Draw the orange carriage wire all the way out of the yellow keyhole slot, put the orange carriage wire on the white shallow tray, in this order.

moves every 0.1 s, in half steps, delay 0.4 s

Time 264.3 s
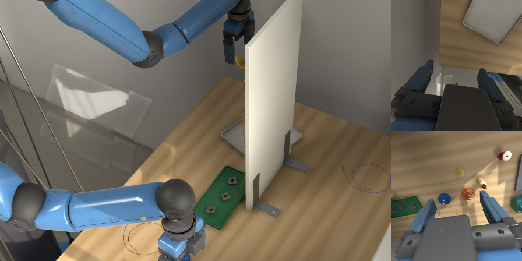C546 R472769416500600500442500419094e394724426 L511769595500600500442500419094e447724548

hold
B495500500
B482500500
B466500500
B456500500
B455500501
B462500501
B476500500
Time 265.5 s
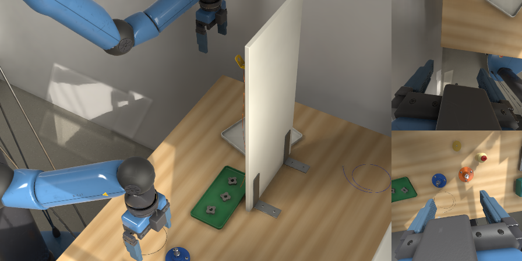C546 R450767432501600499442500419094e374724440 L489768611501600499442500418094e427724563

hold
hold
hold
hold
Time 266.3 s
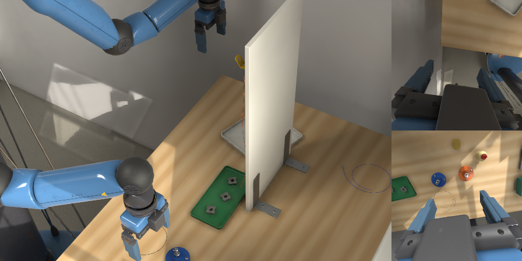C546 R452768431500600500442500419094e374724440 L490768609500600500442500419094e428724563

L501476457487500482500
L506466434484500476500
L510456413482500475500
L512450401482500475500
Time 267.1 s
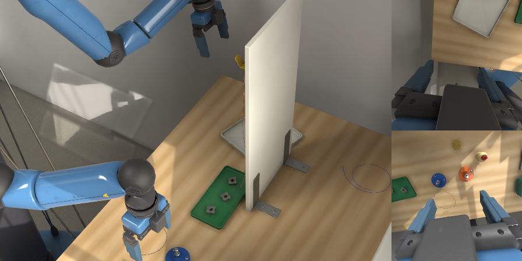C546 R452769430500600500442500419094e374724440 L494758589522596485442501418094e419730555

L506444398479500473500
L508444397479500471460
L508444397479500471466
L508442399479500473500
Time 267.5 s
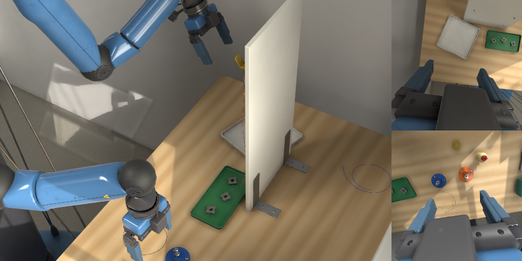C546 R452769430500600500442500419094e374724440 L495746566541587472443501418084e411734547

L508440399479500473500
L508442399477500473500
L508442399479500471500
L510442399479500471500
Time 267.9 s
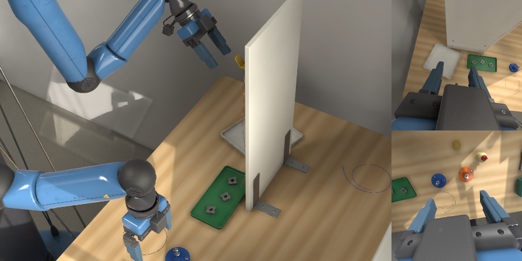C546 R453769430500600500442500419094e374724440 L497733544558571461443501418054e403737540

L513444403479500471500
L516448408479500471500
L517454416479500473500
L518458426481500471500
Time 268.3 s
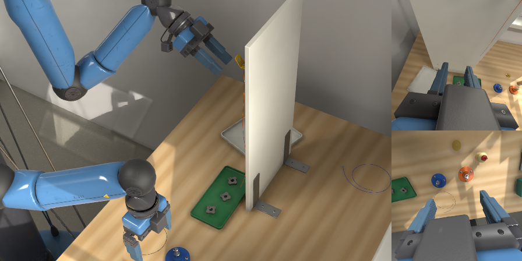C546 R452769430500600500442500419094e374724440 L499721522571551452444500417036e395738535

L520464438481500471500
L522472450481500473500
L522480462482500475500
L520486472484500478500
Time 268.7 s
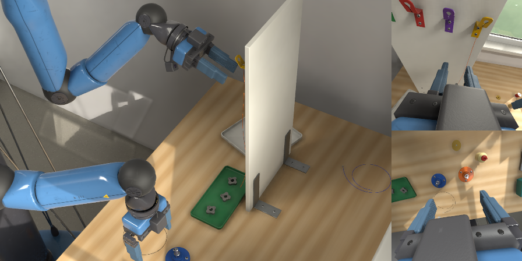C546 R452769430500600500442500419094e374724440 L503710503580528446444500417036e390739533

L516492483490500485500
L511496490494500491500
hold
hold
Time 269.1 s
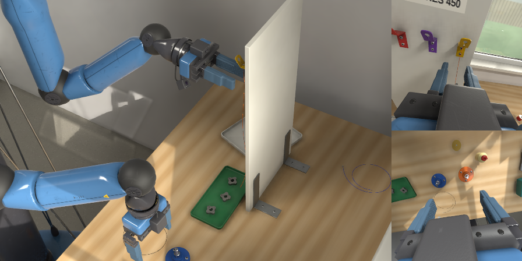C546 R452769430500600500442500419094e374724440 L507706494583507444444500417036e388739533

L500500500
hold
L500500500500500500478
L505498495
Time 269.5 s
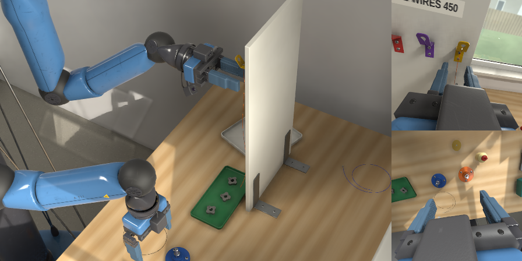C546 R452769430500600500442500419094e374724440 L509705493583500444444500417036e388739533

L509498492
L509498492500498500500
L507498493
L503498495
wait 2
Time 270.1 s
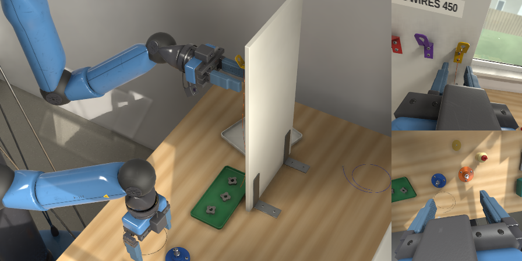C546 R452769430500600500442500419094e374724440 L510705491583500444444500417021e390739533

L500500502500500500486
hold
hold
hold
hold
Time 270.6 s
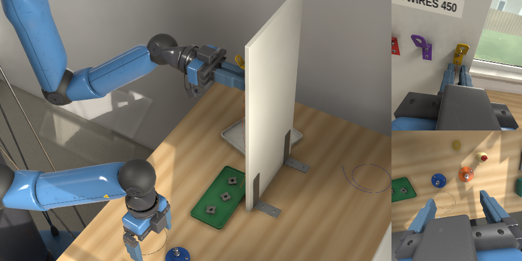C546 R452769430500600500442500419094e374724440 L511705491583500445445500417014e390739533

hold
L498494500
L496486503
L493480505
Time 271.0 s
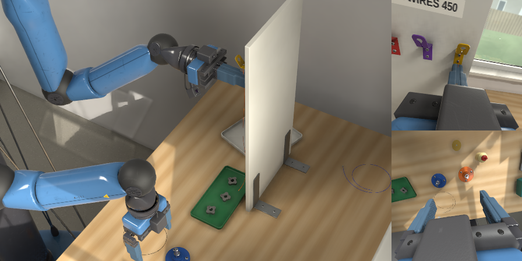C546 R453769430500600500442500419094e374724440 L511705491583500445445500417000e391739533

L489478508
L487484508
L485494508
L485504508
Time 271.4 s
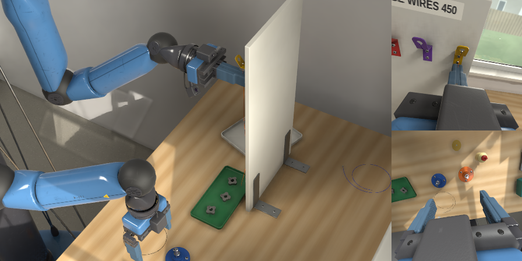C546 R452769430500600500442500419094e374724440 L511703491583500445445500417000e391739533

L485510508
L484516511
L482520513
L480518513
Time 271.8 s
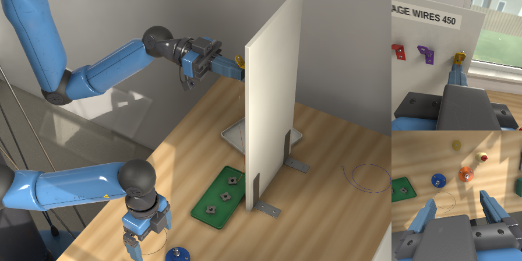C546 R453769430500600500442500419094e374724440 L508700493583501445445500417000e390739533

L480512513
L482506511
L487502508
L491500506
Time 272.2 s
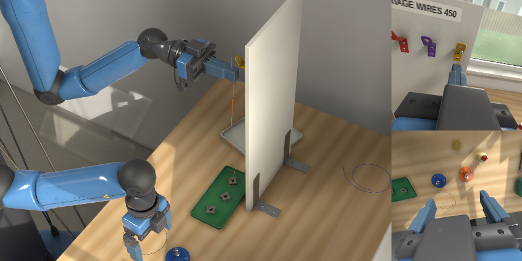C546 R453769430500600500442500419094e374724440 L505704495583500445445500417000e384739533

hold
hold
hold
hold
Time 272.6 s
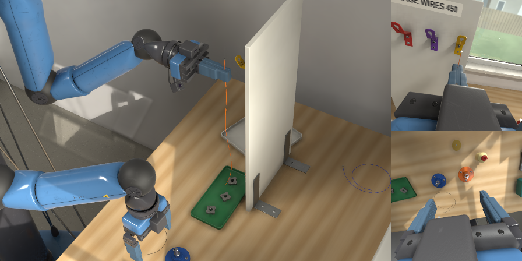C546 R452769430500600500442500419094e374724440 L500706498583500445445500417000e378738534

hold
hold
hold
hold
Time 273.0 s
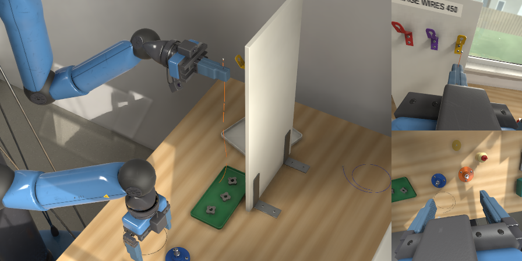C546 R453769430500600500442500419094e374724440 L500706498583500445445500417000e378738534

hold
hold
hold
hold
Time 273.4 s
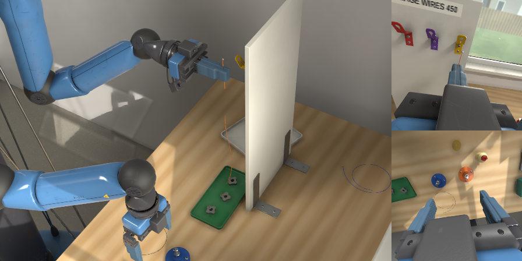C546 R452769430500600500442500419094e374724440 L500706498583500445445500417000e378738534

hold
hold
hold
hold
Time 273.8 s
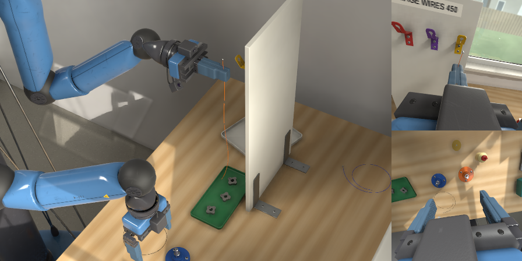C546 R452769430500600500442500419094e374724440 L500706498583500445445500417000e378738534

hold
hold
hold
hold
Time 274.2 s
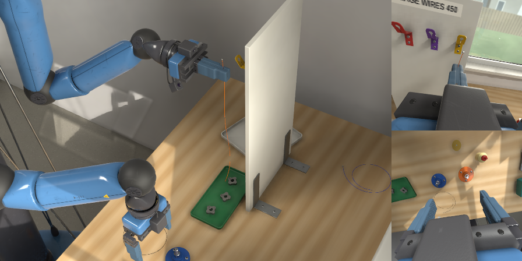C546 R452769430500600500442500419094e374724440 L500706498583500445445500417000e378738534

hold
hold
L501500506
L503500516500498500500
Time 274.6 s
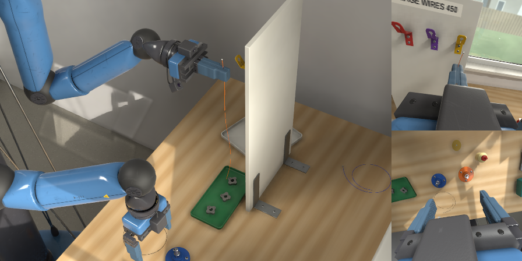C546 R452769430500600500442500419094e374724440 L500706498583500445445500417000e378738534

L504500528500492500500
L506500539500488500500
L511500555500486500500
L513500569500484500500
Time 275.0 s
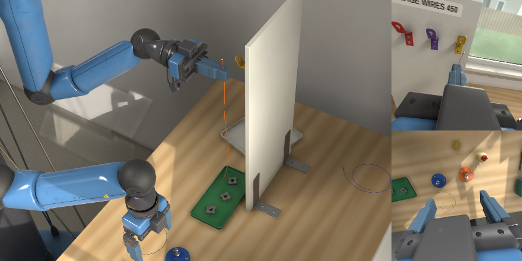C546 R452769430500600500442500419094e374724440 L500706499583500445445500417000e379738533

L515500583500478502500
L517500594500474502500
L518500600502474500500
L518502598502474500500
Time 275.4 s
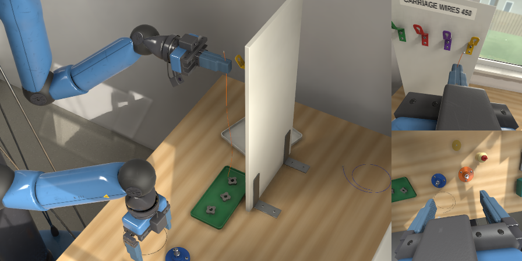C546 R452769430500600500442500419094e374724440 L502706509588500453453500412000e378738532

L516502589500476500500
L516502572500480502500
L523512545508486509500
L537526518512492514500
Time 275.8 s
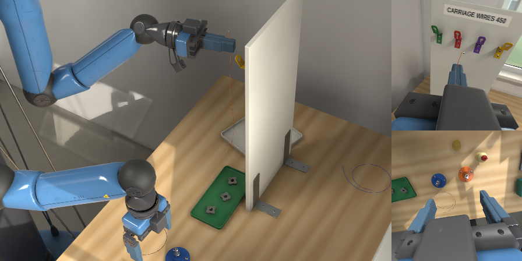C546 R452769430500600500442500419094e374724440 L506706530595501469469501405000e380738531

L553548491515498518500
L565566473516502522500
L562574472516506524500
L554574481516508522500
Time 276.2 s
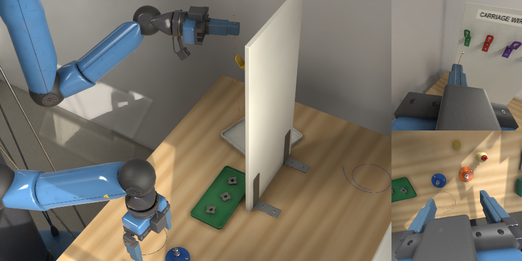C546 R452769430500600500442500419094e374724440 L511708543598506482481503402000e386739533

L543576493516506522500
L535576500516506522500
L530574509516508522500
L525574516516508524500
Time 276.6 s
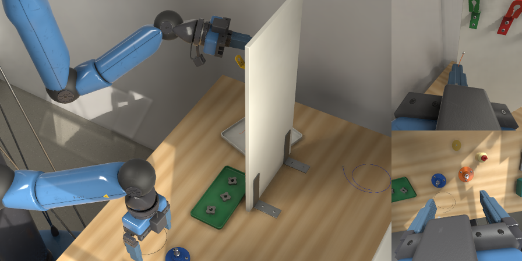C546 R453769430500600500442500419094e374724440 L524723539595524481478512403000e397738535

L520574521516508524500
L514574524516508522500
L507570529516506522500
L501568532516506522500
